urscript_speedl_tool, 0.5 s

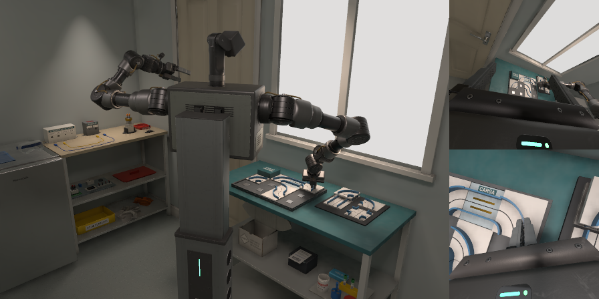R 478 818 1827, 18 83 53, 96 -2 -29, 4. L -219 259 2011, 85 36 40, 52 -41 -75, 110. Base. Camera 1690, 0 32 95, 100 0 0

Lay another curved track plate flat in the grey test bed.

speedl(in_tool([-0.015, -0.002, 0.021, 0.00, 0.00, 0.00]), a=5) # right
rq_move(255) # right
speedl(in_tool([0.000, 0.000, 0.000, 0.00, 0.00, 0.00]), a=5) # left
rq_move(0) # left
set_base([0.000, 0.000, 0.000])
